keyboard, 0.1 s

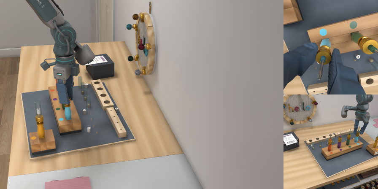R -241 684 1128, 0 100 0, 17 0 98, 24. Base. Camera 822, 2 51 86, 100 -4 0

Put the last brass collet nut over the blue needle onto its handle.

> d2 s1 e13 x24
